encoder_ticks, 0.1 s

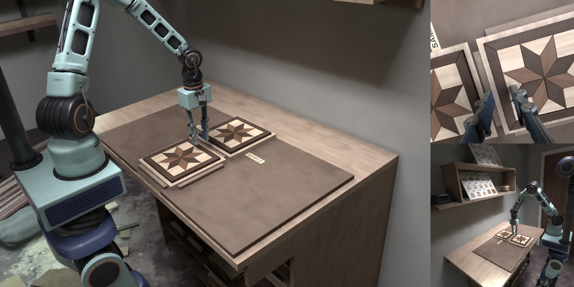R joints -34 31 -34 119 28 38 72, 445 40 88, 0 0 -100, -100 2 0, 31. Torso joints 439. Base. Camera -188 -957 736, 49 71 -50, 78 -61 -10
1662,2403,1664,3403,2365,2476,2873,31,439,0,0,2048

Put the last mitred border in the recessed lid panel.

1623,2352,1622,3400,2314,2531,2915,66,439,0,0,2048
